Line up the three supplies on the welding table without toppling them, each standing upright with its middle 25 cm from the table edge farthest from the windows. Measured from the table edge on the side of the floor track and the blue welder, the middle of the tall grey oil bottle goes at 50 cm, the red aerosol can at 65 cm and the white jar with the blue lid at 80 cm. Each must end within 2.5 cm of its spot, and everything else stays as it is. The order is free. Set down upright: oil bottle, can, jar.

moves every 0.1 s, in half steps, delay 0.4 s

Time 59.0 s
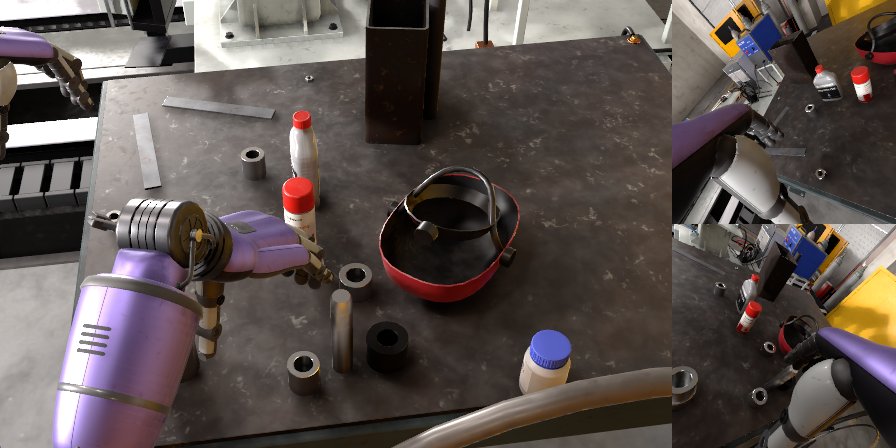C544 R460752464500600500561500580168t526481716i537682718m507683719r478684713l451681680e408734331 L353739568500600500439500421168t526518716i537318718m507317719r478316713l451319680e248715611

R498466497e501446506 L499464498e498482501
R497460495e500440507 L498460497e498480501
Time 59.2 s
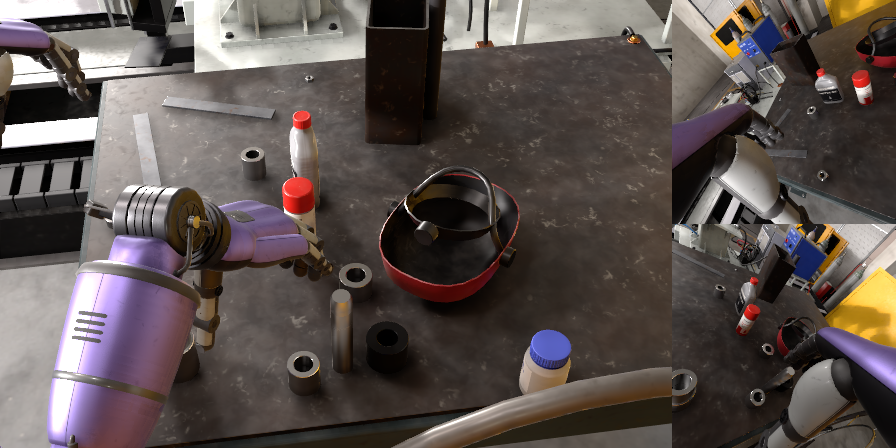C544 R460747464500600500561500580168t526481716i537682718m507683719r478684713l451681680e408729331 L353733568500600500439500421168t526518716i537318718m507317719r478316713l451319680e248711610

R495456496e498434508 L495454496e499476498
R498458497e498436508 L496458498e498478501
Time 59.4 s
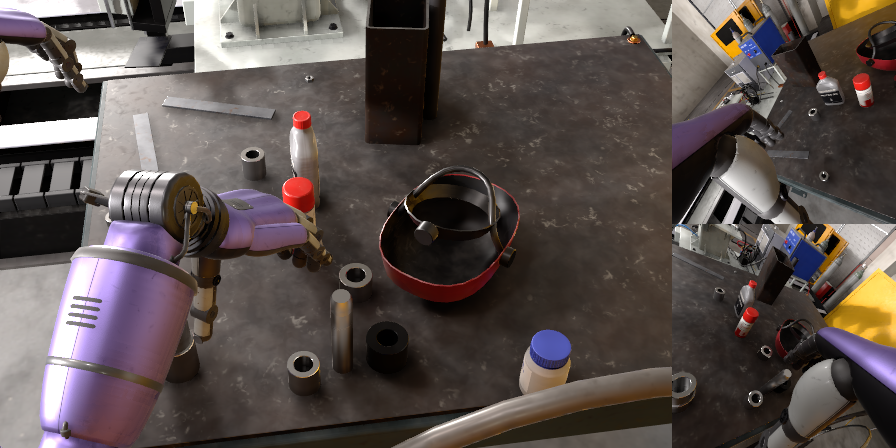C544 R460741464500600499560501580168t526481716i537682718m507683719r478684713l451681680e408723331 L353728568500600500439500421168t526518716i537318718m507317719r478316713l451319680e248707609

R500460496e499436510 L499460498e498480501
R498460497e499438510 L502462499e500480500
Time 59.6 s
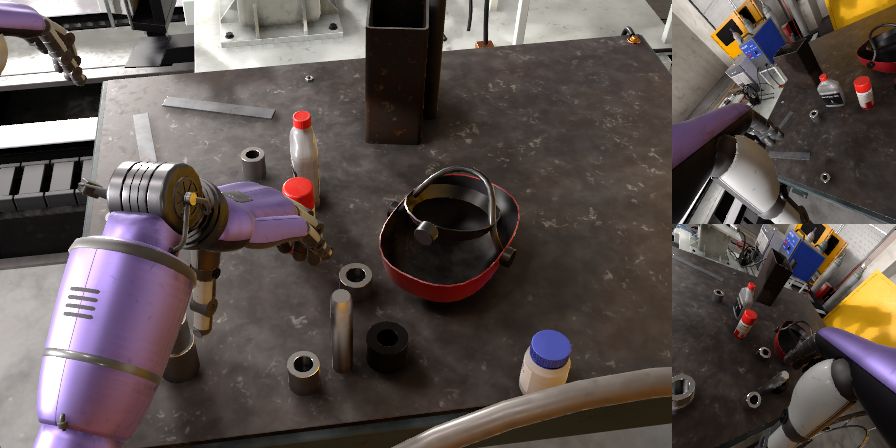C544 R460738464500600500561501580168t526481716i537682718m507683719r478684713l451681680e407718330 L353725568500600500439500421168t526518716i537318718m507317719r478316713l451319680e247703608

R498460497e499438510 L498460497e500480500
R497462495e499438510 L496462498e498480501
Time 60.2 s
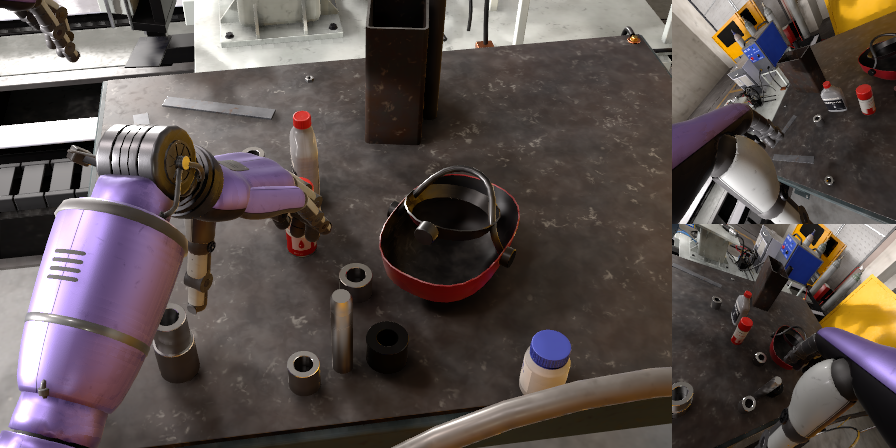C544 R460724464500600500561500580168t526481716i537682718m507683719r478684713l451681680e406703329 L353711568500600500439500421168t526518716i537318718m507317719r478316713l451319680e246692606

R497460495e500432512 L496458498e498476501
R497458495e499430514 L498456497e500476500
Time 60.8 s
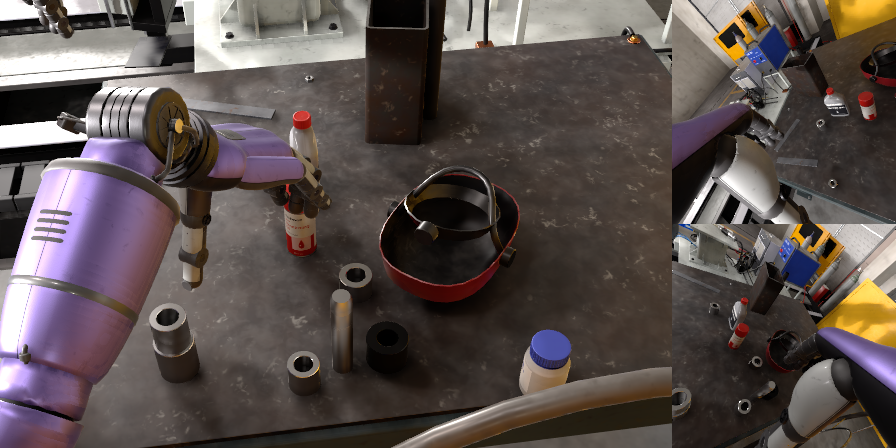C544 R460712464500600500561500580168t526481716i537682718m507683719r478684713l451681680e405688329 L353699568500600500439500421168t526518716i537318718m507317719r478316713l451319680e246680604

R498464497e503438517 L499466498e499480503
R498470497e505442516 L499470498500500500500e500482504
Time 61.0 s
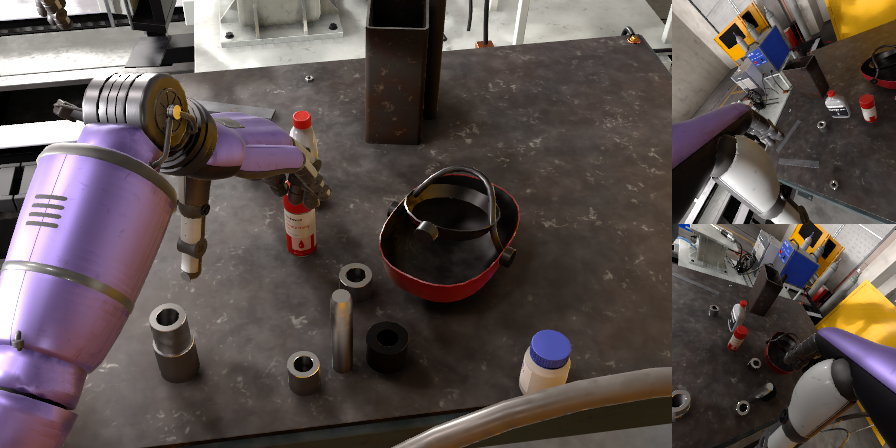C544 R460707464500600500561500580168t526481716i537682718m507683719r478684713l451681680e404683328 L353694568500600500439500421168t526518716i537318718m507317719r478316713l451319680e246676604

R498478497e505450516 L499478498e500490504
Re506464518 L499488498
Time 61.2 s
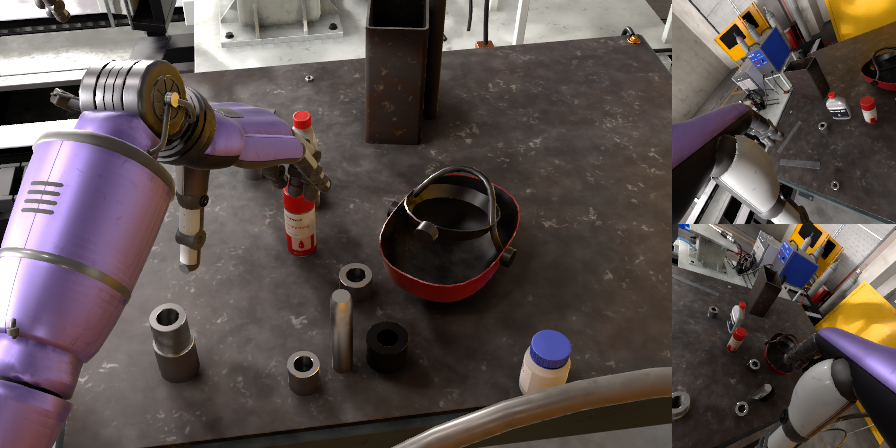C544 R460704464500600500561500580168t526481716i537682718m507683719r478684713l451681680e404679328 L353690568500600500439500421168t526518716i537318718m507317719r478316713l451319680e245672603

R497500495500500500500
L499498498
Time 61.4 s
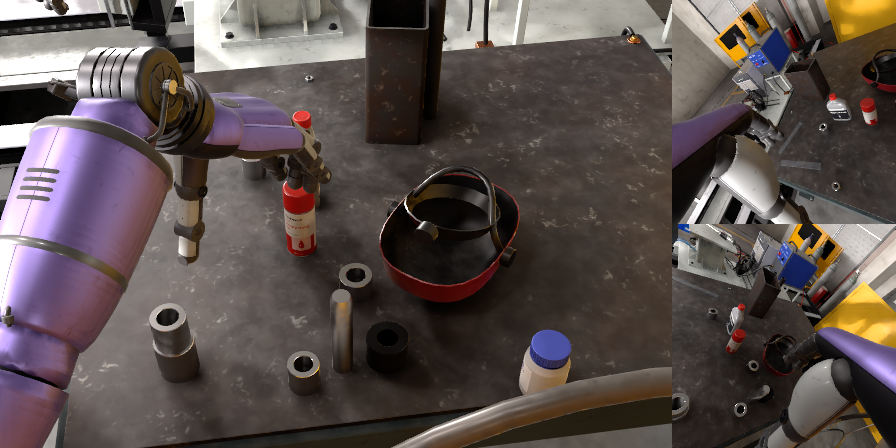C544 R460700465500600500561500580168t526481716i537682718m507683719r478684713l451681680e404674328 L353687568500600500439500421168t526518716i537318718m507317719r478316713l451319680e245669603

hold
hold
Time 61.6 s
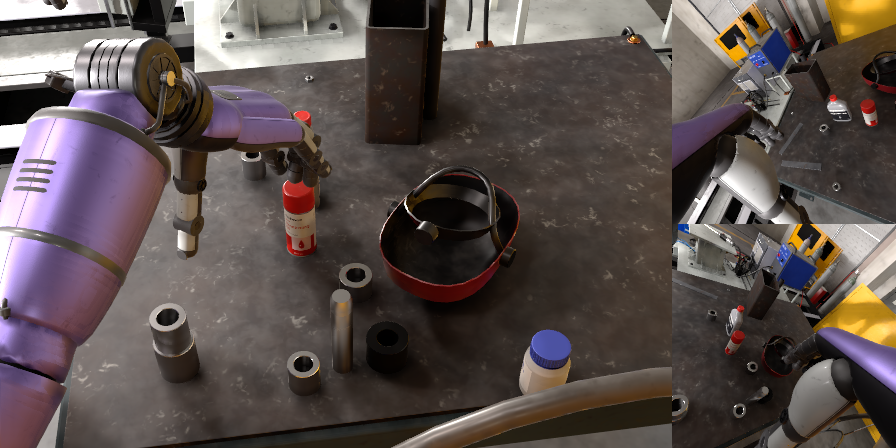C544 R460698465500600500561500580168t526481716i537682718m507683719r478684713l451681680e405672328 L353685568500600500439500421168t526518716i537318718m507317719r478316713l451319680e245666603

hold
R507514489501504502500t500508501i500492501m500492500r500492500l500494503 L478498511e476502519
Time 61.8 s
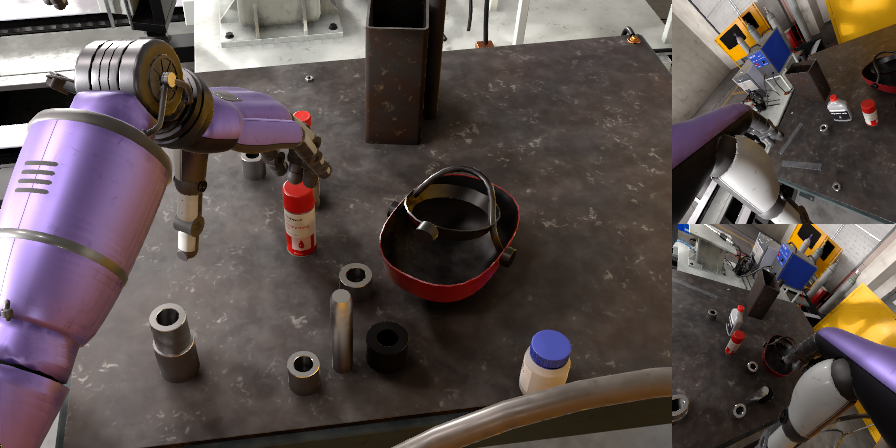C544 R460699465500600500561500580168t526481716i537682718m507683719r478684713l451681680e405672328 L353685569500600500439500421168t526518716i537318718m507317719r478316713l451319680e245666603

R520532483502510503500t500511501i500488501m500488500r500488500l500491505 L458498527e443486534
R531554474504516507500t500512501i500487500m500488500r500488500l500493504 L439494543e410470544
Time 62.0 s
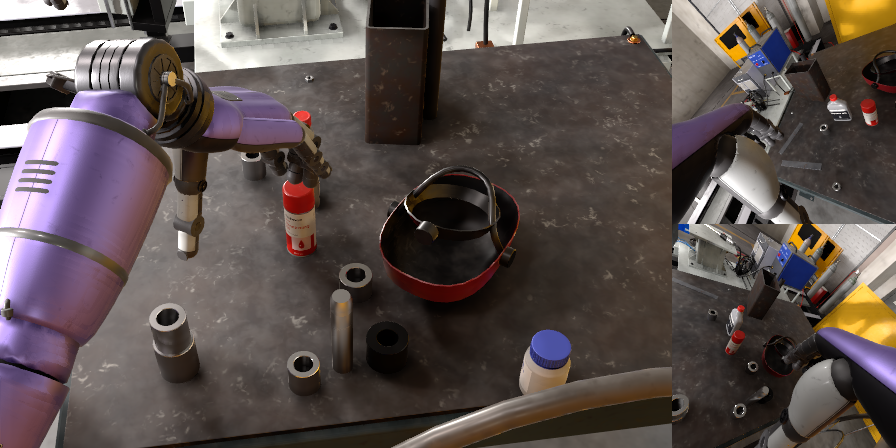C544 R460698465500600500561500580168t526481716i537682718m507683719r478684713l451681680e405672328 L353685569500600500439500421168t526518716i537318718m507317719r478316713l451319680e245666603

R540568465504522507500t500513500i500489500m500488500r500488500l501495502e517544501 L427494550e389458545
R542570466503522505500t500502500i500500501m500499500r500494500l501494503e503518498 L430494546e392462538
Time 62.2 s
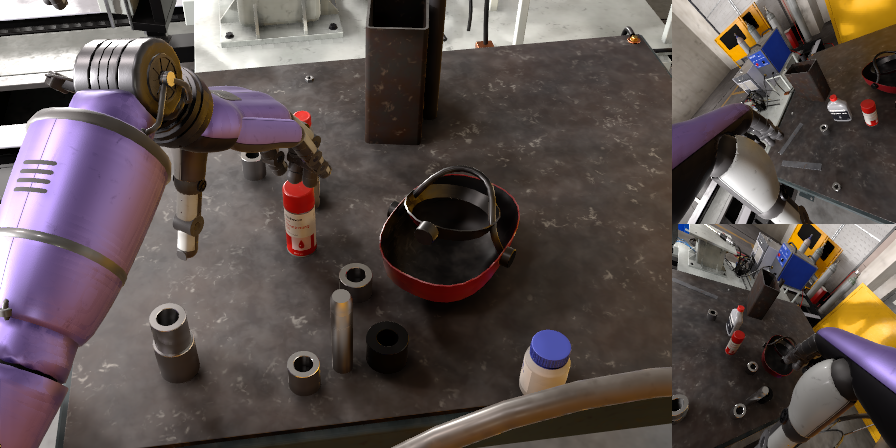C544 R461699465500600500561500579168t526482716i537682718m507683719r478684713l451681680e405672328 L353685569500600500439500421168t526518716i537318718m507317719r478316713l451319680e245666603

R540560469502518503500t500507501i500497501m500498500r500493500l500494502e490480494 L438492541e409470526
R538548470501518502500t500504500i500497500m500496500r500497500l499498501e492482495 L441494542e420472518
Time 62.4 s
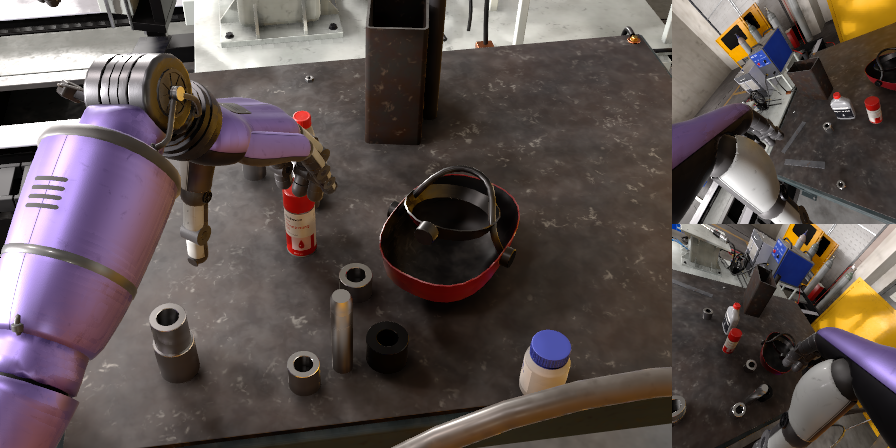C544 R464703463498600501565500576155t526491717i537671720m507673719r478674713l451674684e406676327 L348686573500600501439501421168t526518716i537318718m507317719r478316713l451319680e239663606

R547562470504524502500t500504500i500494499m500495500r500497500l500499500e502500503 L437492542e412468513
R564580471507530503500t500501499i500499499m500495500e506506506 L433494544e412486517
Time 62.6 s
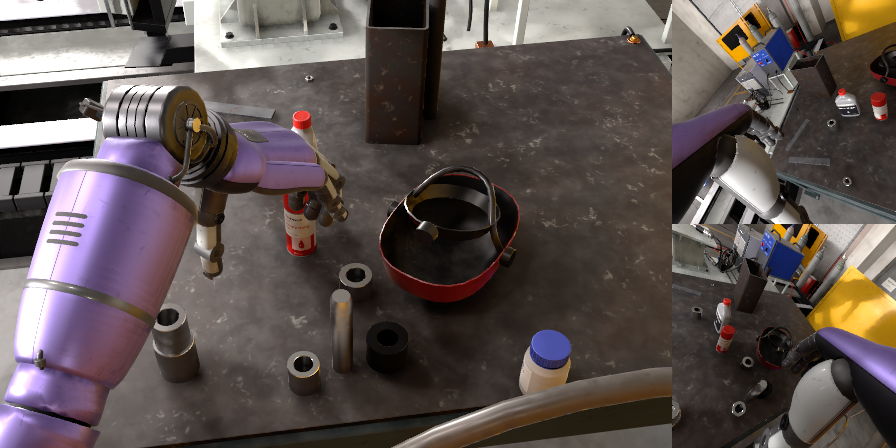C544 R468712462496600505571500571141t526499718i537665719m507667719r478667713l452668686e409687326 L340686579500600501439501421168t526518716i537318718m507317719r478316713l451319680e226657611

R573586475509534504500t500502500i500501500m500499500l500499500 L436496545e433512524
R574582484509534504500t500512501i500496501m500496500 L443496541e450524525
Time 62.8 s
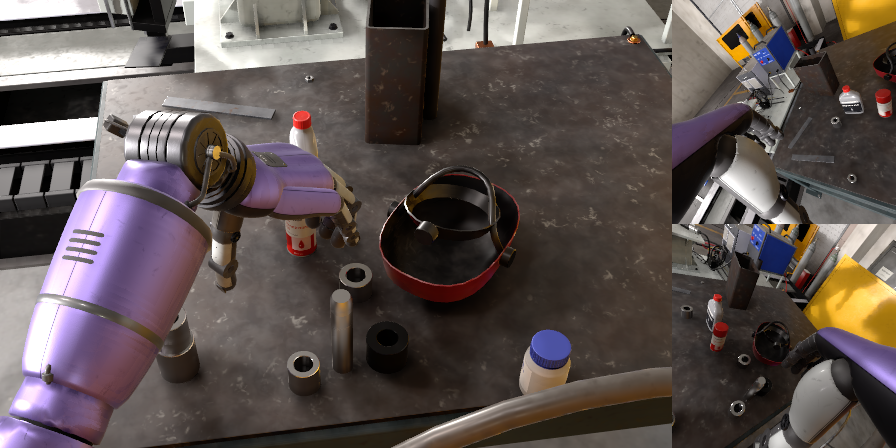C544 R473717460494600507575500566141t526500718i537665720m507668719r478664713l452665688e407687324 L334686584500600501439501421168t526519716i537318718m507317719r478316713l451319680e215652614

R578574486510534501500t499500500i500498500m500499500 L452498533e466524520
R582572489511536498500t500497500 L461498525e477522516
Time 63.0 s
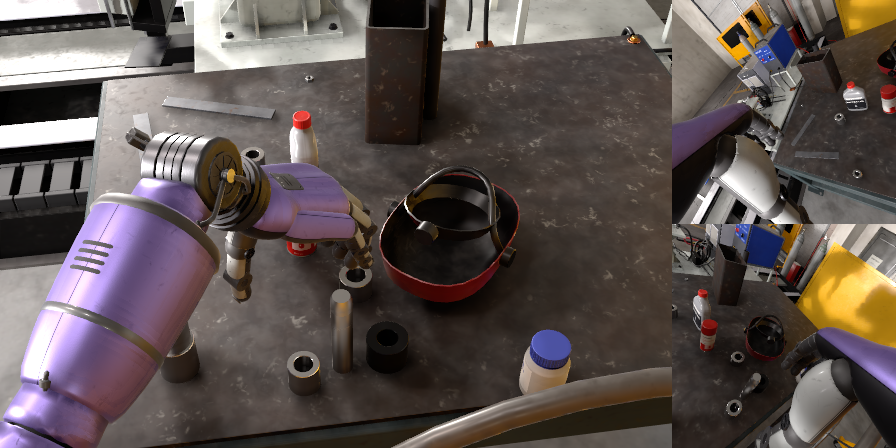C544 R479725457492599510581501559134t527502718i537662720m507664719r478663713l452663689e404685322 L327685589500600500439500421168t526519716i537318718m507317719r478316713l451319680e204647615

R585566494511538498500 L478496513
R586560500511538498500
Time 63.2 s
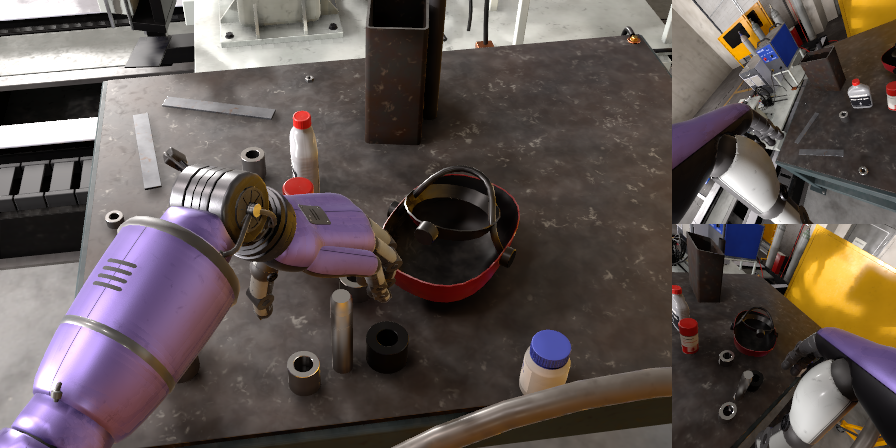C544 R487734456490598515588502548133t527504718i537663720m507662719r478663713l453659690e402683320 L320685594501600500439501421168t526519716i537318718m507317719r478316713l451319680e195647617

R591554504510538497500
R593550508510536494500
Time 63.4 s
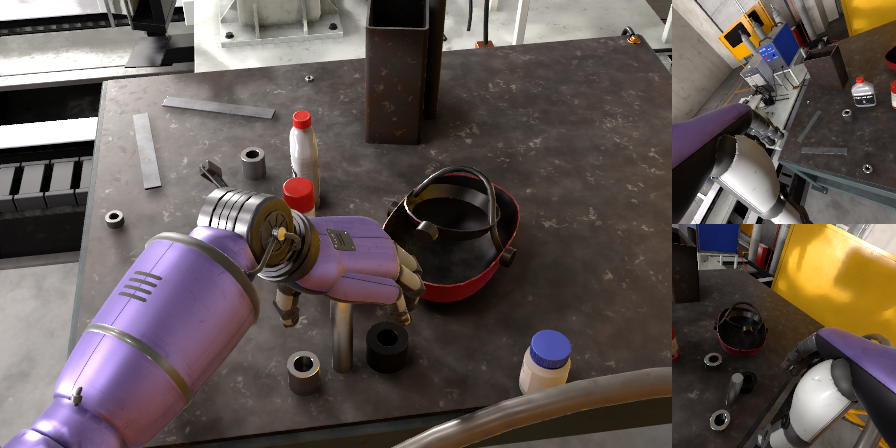C544 R496742455490597520593502536127t526507718i537660720m507661719r478662713l453659690e404684321 L315686598501600500439501421168t526519716i537318718m507317719r478316713l451319680e189649619

R589542512510534494500 L500498496
R584534515509532495500
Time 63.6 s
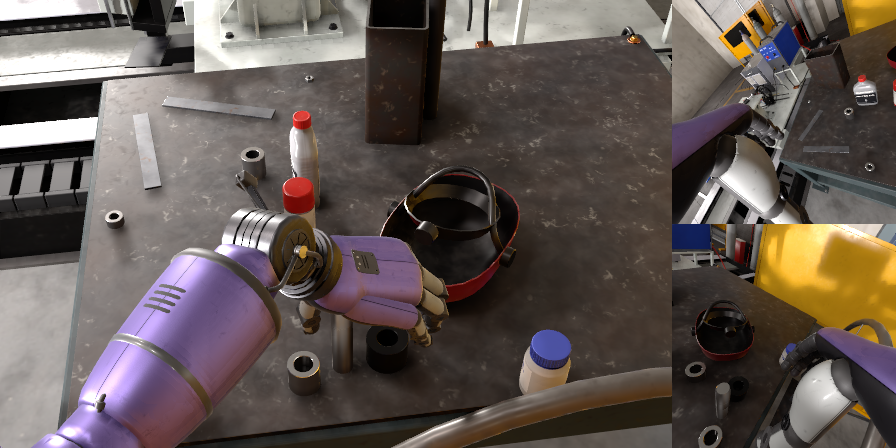C544 R506749456491596525597503523132t526503718i537660720m507661719r478662713l453659690e407687324 L313685599501600500439501421168t526519716i537318718m507317719r478316713l451319680e185650620

R583532518508530493500
R587532525507528491500
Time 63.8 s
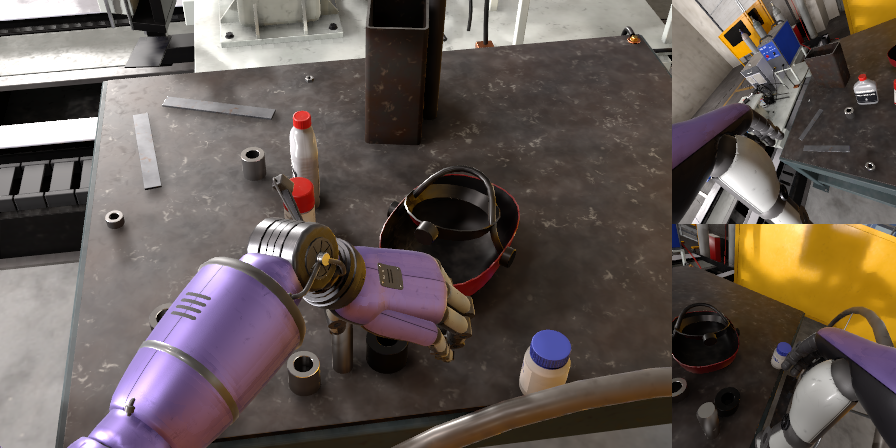C544 R517754457495595530600503509132t526503718i537661719m507661719r478662713l453659690e411694328 L313685599501600500439500421168t526519716i537318718m507317719r478316713l451319680e186650620

R592530529507528491500e547614630
R596528532508528493500
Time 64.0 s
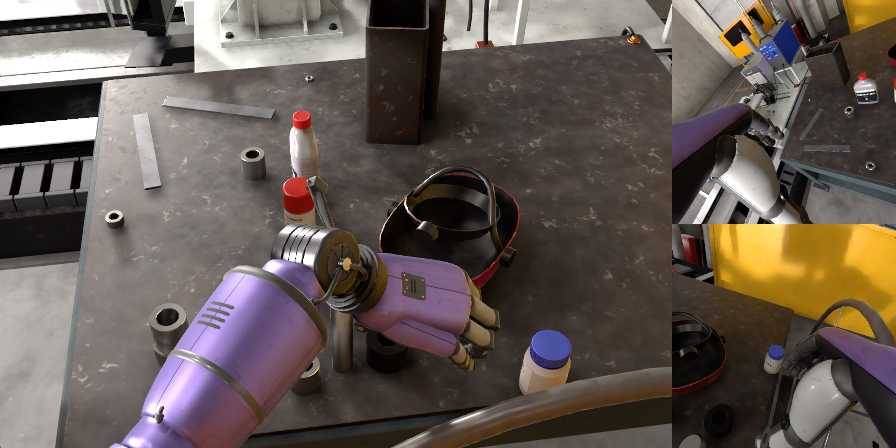C544 R527758459499594534600503497132t526503718i537661719m507661719r478662713l453659690e416705333 L313685599500600500439500421168t526519716i537318718m507317719r478316713l451319680e186649620

R596528532507528491500
R595532530504526491500
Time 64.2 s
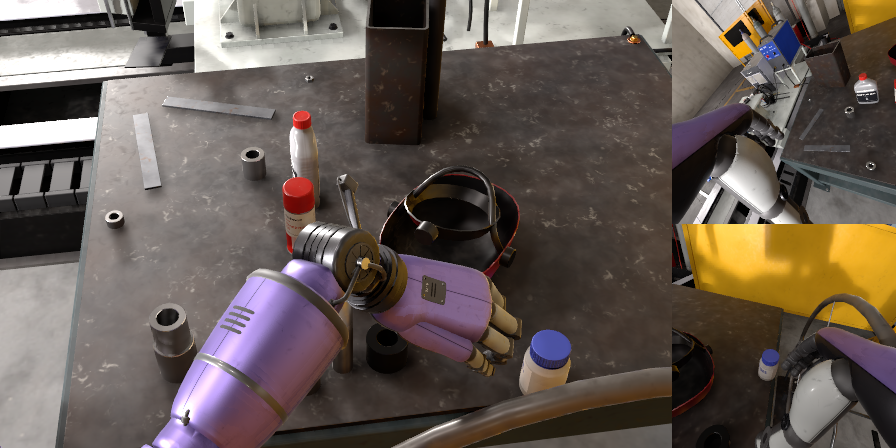C544 R537761461503593537599502486132t527503718i537661719m507661719r478662713l453659690e421719341 L313685599500600500439501421168t526519716i537318718m507317719r478316713l451319680e186649620

R594532528503524489500
R588534522502520487500
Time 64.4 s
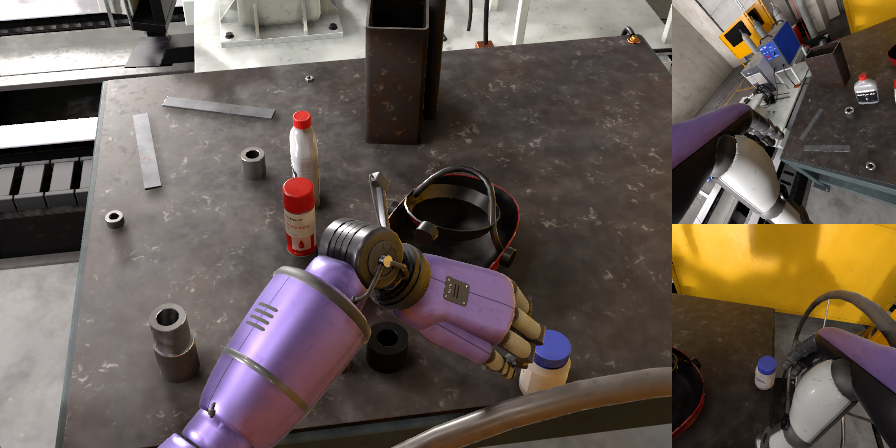C544 R548764464507592538597503476132t527503718i537661719m507661719r478662713l453659690e426730352 L314685599500600501439501421168t526519716i537318718m507317719r478316713l451319680e186649620

R576536515501518486500
R563536509501516486500
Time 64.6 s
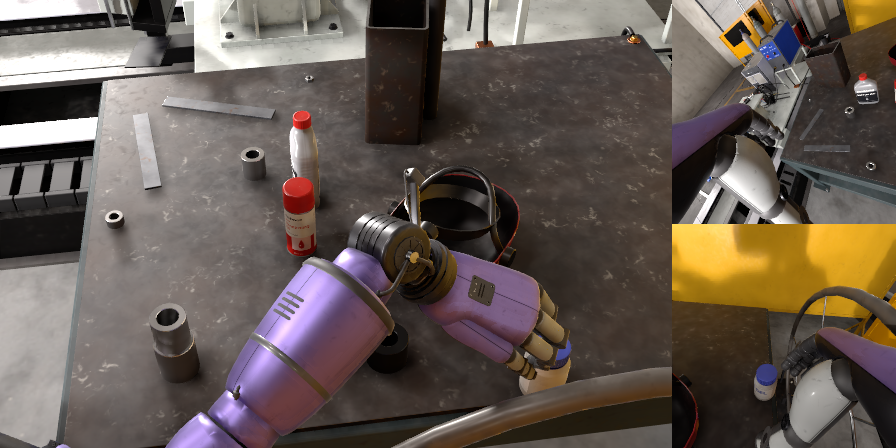C544 R559768468509591540595504468132t527503718i537661719m507661719r478662713l453659690e430736365 L313685599500600501439501421168t526519716i537318718m507317719r478316713l451319680e186649620

R551536507
R539534503500510488500
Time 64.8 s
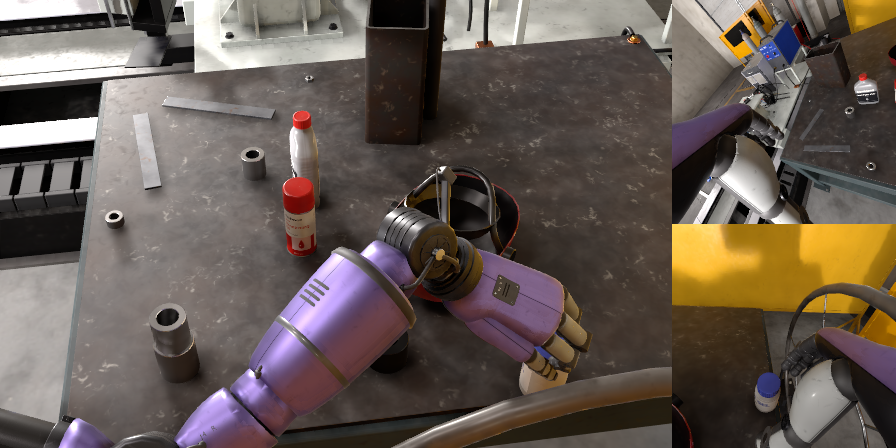C544 R569772471511591540592505462132t527503718i537661719m507661719r478662713l453659690e433739379 L314685599500600501439501421168t526519716i537318718m507317719r478316713l451319680e186649620

R525526499
R508512498
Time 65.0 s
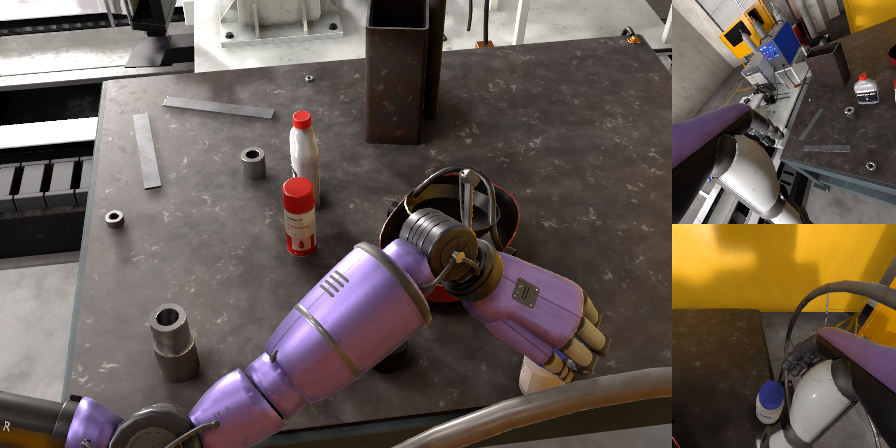C544 R578776473513591540591505458132t527503718i537661719m507661719r478662713l453659690e434739389 L313685599500600501439501421168t526519716i537318718m507317719r478316713l451319680e186649620

hold
hold
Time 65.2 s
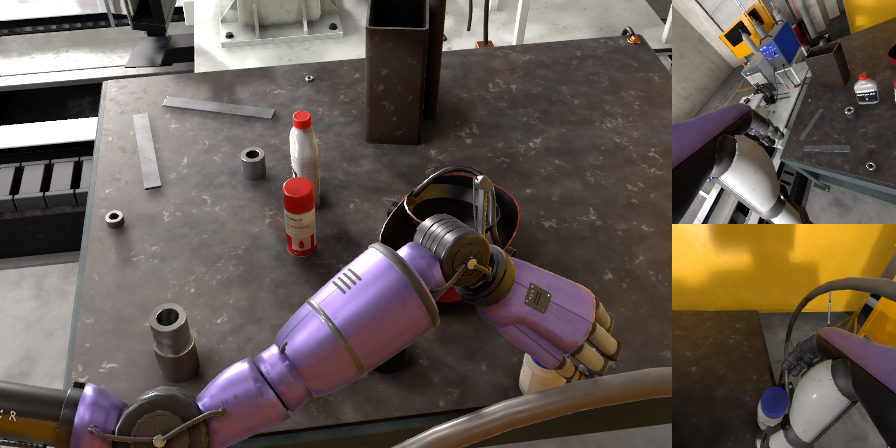C544 R584780474515590540590504457132t527503718i537661719m507661719r478662713l453659690e435739395 L313685599500600501439501421168t526519716i537318718m507317719r478316713l451319680e186649620

hold
hold
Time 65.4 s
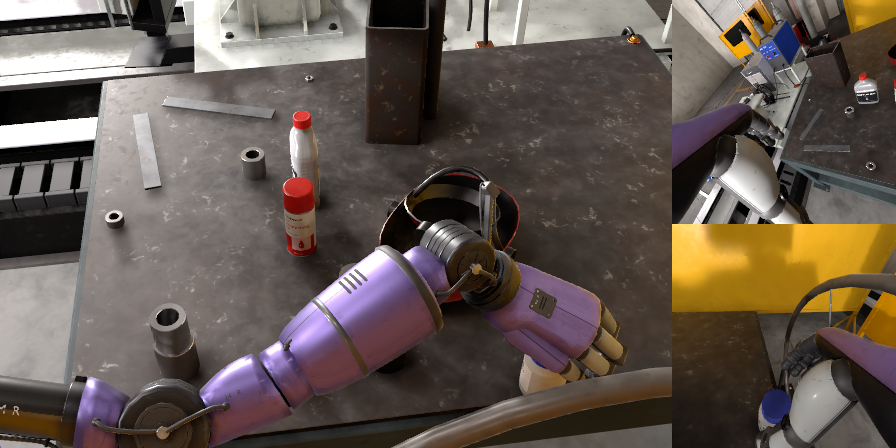C544 R586783474517590540589503455132t527503718i537661719m507661719r478662713l453659690e435739399 L314685599500600500439500421168t526519716i537318718m507317719r478316713l451319680e186649620

hold
L497496495
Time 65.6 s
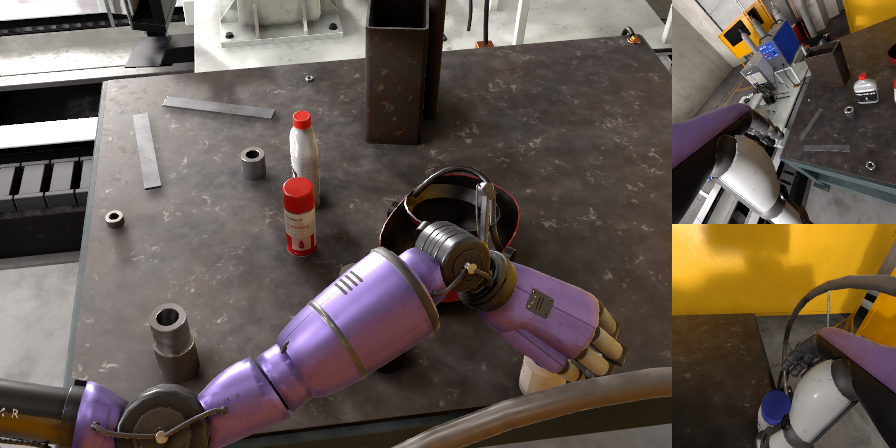C544 R586782473520590539589500454132t527503718i537661719m507661719r478662713l453659690e435741398 L313685599500600500439500421168t526519716i537318718m507317719r478316713l451319680e186649620

R497496495
hold
